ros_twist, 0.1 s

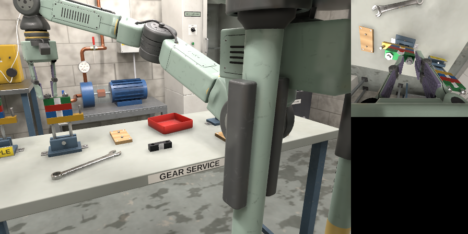R 727 356 202, 0 0 -100, -14 99 0, 27. Base. Camera -121 381 336, 84 -46 -29, -49 -87 -2

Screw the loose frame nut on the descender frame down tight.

twist: {linear: {x: -0.005, y: -0.012, z: 0.003}, angular: {x: 0.01, y: -0.03, z: 2.12}}
gripper: {position: 0.027}
cmd_vel: {linear: {x: 0.000, y: 0.000}, angular: {z: 0.00}}
